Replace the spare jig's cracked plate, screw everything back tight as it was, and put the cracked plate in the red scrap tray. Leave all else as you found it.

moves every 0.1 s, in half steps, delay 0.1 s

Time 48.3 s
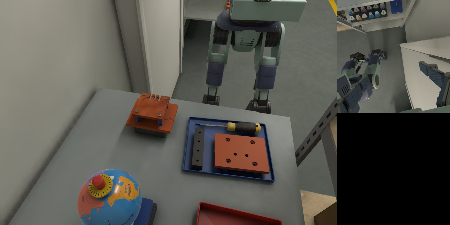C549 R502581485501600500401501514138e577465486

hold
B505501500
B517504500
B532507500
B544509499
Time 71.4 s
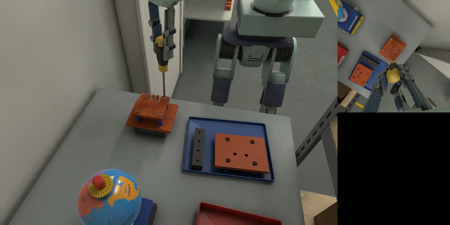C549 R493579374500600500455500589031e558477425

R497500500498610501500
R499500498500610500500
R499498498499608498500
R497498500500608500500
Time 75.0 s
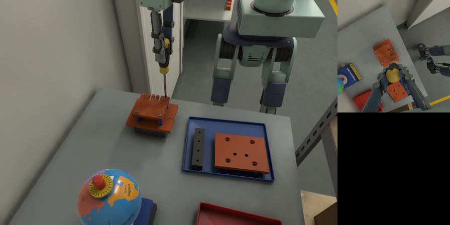C549 R494581374500600500523500597031e560477421

R500504500501396502500
R501504502501396502500
R500504503500394500500
R498504501500394500500
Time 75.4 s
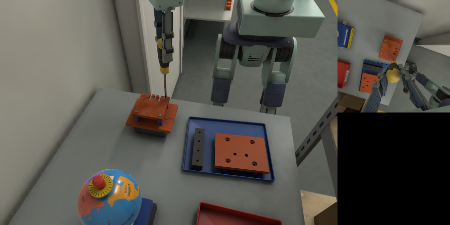C549 R494581375500600500448500585031e558477425

R498504501501394502500
R498504501501394502500
R498504501500392500500
R497504502500394500500
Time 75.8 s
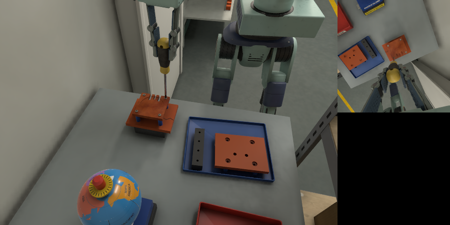C549 R494581375500600500402500522031e555476428

R498504501500396500500e483500521
R498504501501396502500
R498504501500394500500
R497504500500392500500
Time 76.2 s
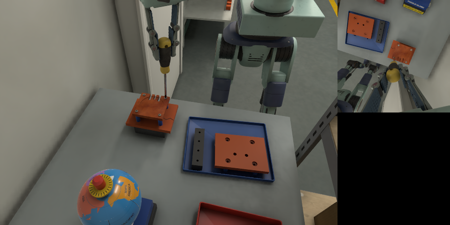C549 R494581375500600500416500446031e552477431

R497504500500394500500
R497504500500396500500
R497504500500394500500
R499504498500396500500
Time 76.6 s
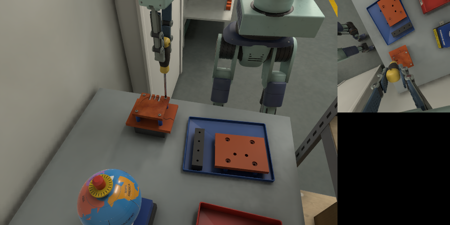C549 R493581375500600500480500402031e549477434

R499504498500396500500
R499504498500396500500
R499502498500402500500
R500496500500446500500
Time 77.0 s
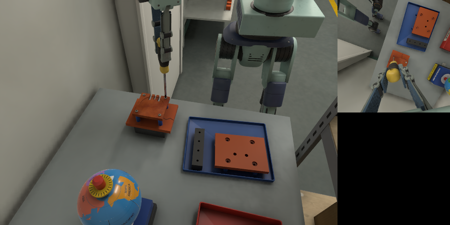C549 R493581375500600500554500416031e546478437

R500488500500500500500
R501488502500554500500
R501494502500592500500
R501500502499606498500
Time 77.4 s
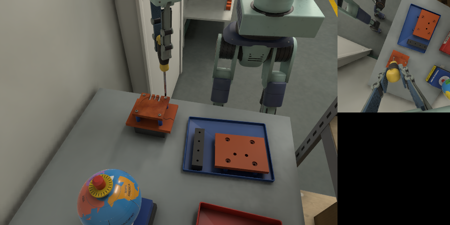C549 R493579375500600500524500403031e548477436

R501500502499608498500
R501500502500610500500
R502498499500610500500
R503498498500610500500
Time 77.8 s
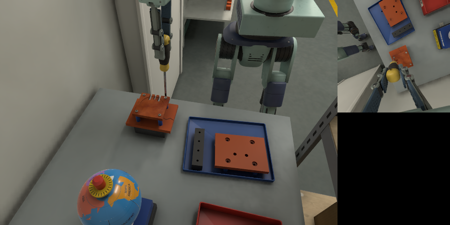C549 R493579375500600500445500416031e551476433

R503498500500610500500
R503500500498610501500
R502500499497608500500
R502500499499610498500e505500491
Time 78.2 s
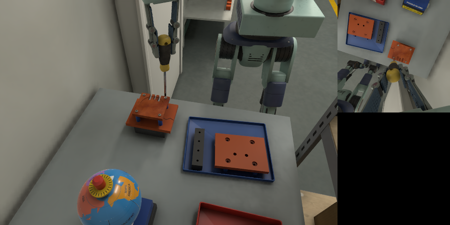C549 R494579375500600500401500486031e555476430

R500500497499610498500
R500500497500608500500
R500500497500608500500
R500500497499610498500
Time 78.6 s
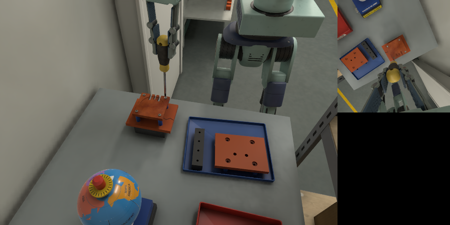C549 R494579375500600500423500564031e557476427

R499500498497610500500
R499500498500612500500
R499500498500610500500
R499500498500610500500
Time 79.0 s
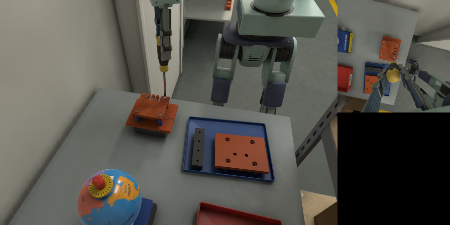C549 R494579374500600500496500600031e559476423

R498498501498610501500
R500498500497608500500
R497500500497610500500
R497500500500610500500
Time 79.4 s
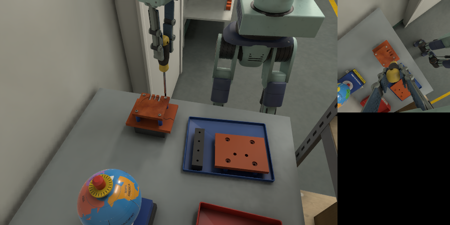C549 R493579374500600499571500570031e562477420

R498500501500610500500
R498500501500610500500
R498500501499610498500
R498500501499610498500e509504488
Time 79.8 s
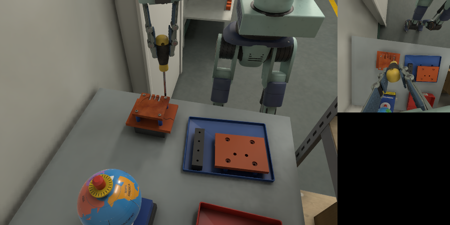C549 R493579374500600500600500493031e564478415

R500500503500608500500
R500500503500608500500
R501500502500600500500
R500500500500562500500
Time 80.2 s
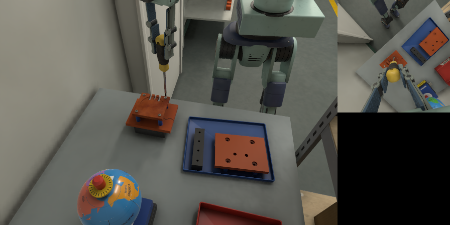C549 R493579375500600500563500423031e567479412

R498500501500520500500
hold
hold
R500502500500500500500
R500506500
